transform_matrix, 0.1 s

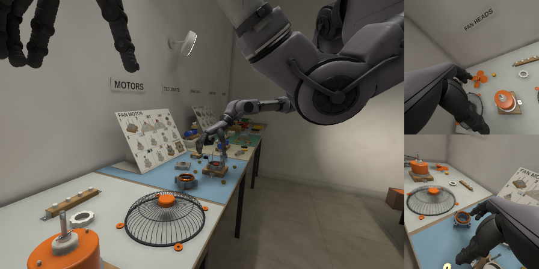R 383 -363 134, 1 33 -95, 100 7 4, 87, tips 15 -4 125, 25 98 126, 5 98 126, -11 40 66, -27 37 59. L 602 157 394, 0 0 -100, -100 0 0, 96, tips 15 12 123, 26 -105 124, 5 -106 125, -16 -106 122, -40 -102 103. Base. Camera 468 399 360, -5 -98 -20, -100 4 5
right matrix: -0.082 0.997 0.013 0.383 0.942 0.073 0.326 -0.363 0.324 0.038 -0.945 0.134; gripper: 0.087; thumb: 0.015 -0.004 0.125; index: 0.025 0.098 0.126; middle: 0.005 0.098 0.126; ring: -0.011 0.040 0.066; little: -0.027 0.037 0.059
left matrix: 0.000 -1.000 0.000 0.602 -1.000 0.000 0.000 0.157 0.000 0.000 -1.000 0.394; gripper: 0.096; thumb: 0.015 0.012 0.123; index: 0.026 -0.105 0.124; middle: 0.005 -0.106 0.125; ring: -0.016 -0.106 0.122; little: -0.040 -0.102 0.103
base: 0.000 0.000 0.000

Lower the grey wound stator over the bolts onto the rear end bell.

right matrix: 0.058 0.996 0.062 0.391 0.929 -0.077 0.362 -0.359 0.365 0.037 -0.930 0.126; ring: -0.012 0.040 0.065
